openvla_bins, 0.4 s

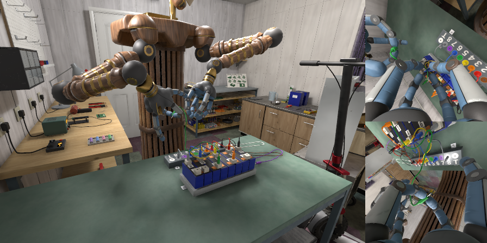R -39 -25 811, 44 49 76, -79 -20 58, 6, tips 0 -13 161, 115 0 177, 0 13 161, -116 0 177. L 59 -35 877, -38 90 -20, -37 5 93, 30, tips 0 25 179, 25 0 179, 0 -25 179, -24 0 179. Base. Camera 529, 1 -94 -33

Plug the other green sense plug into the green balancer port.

155 153 172 128 128 128 0 128 128 128 128 128 128 128 128 128 128 128 128 114 114 148 95 152 134 40 128 128 128 128 128 128 128 128 128 128 128 128 128 128 128
